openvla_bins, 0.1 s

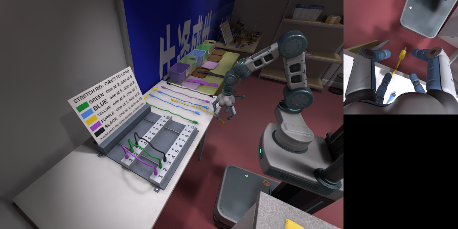R 334 -4 1042, 3 76 64, -74 45 -50, 78, tips 0 -47 158, 51 0 158, 0 49 158, -51 0 158. Base. Camera 1515, 1 -75 -66

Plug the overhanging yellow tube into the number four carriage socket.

127 128 128 127 134 130 88 128 132 128 125 128 128 128 125 128 131 128 128 128 128 128
